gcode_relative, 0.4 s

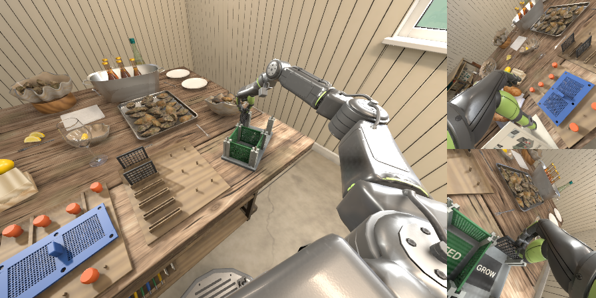R 637 -390 151, 12 -10 -99, 77 64 3, 0, tips 14 39 124, 24 53 125, 6 52 125, -10 43 56, -22 42 51. L 354 413 323, 0 -1 -100, -100 0 0, 96, tips 15 12 123, 21 -106 124, 4 -106 125, -13 -107 122, -28 -104 102. Base. Camera 95 -34 545, 64 -30 -71, -42 -91 0

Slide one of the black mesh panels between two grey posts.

T1 G91 G1 X-0.2 Y-0.2 Z-38.6
